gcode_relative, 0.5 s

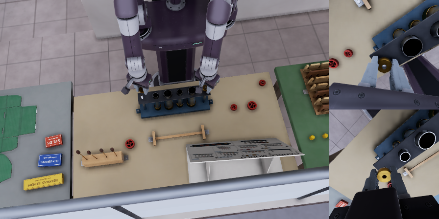R 326 -198 1001, 0 0 -100, 49 87 0, 29. L 337 84 962, -1 0 -100, -70 -72 0, 27. Base. Camera 951 -106 2162, -40 0 -91, 11 99 -5

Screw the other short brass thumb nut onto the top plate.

T1 G91 G1 X12.4 Y-7.9 Z-3.4 A0.0 B0.0 C0.0 S19.0
T2 G91 G1 X0.0 Y0.0 Z0.0 A0.0 B0.0 C0.0 S0.0
